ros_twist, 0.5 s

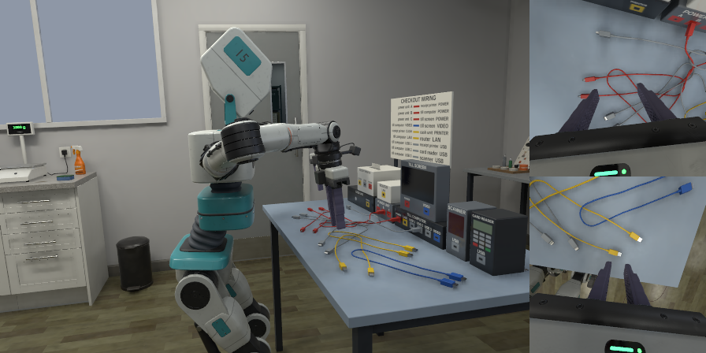R 388 -315 145, 11 2 -99, 20 -98 1, 27. L 463 326 121, 12 -3 -99, 49 -87 9, 80. Base. Camera 192 -1325 444, -1 99 -15, 100 0 -5

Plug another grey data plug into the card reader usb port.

right_twist: {linear: {x: 0.000, y: 0.000, z: 0.000}, angular: {x: 0.00, y: 0.00, z: 0.00}}
right_gripper: {position: 0.027}
left_twist: {linear: {x: 0.117, y: 0.019, z: -0.040}, angular: {x: -0.09, y: -0.10, z: 1.11}}
left_gripper: {position: 0.016}
cmd_vel: {linear: {x: 0.000, y: 0.000}, angular: {z: 0.000}}
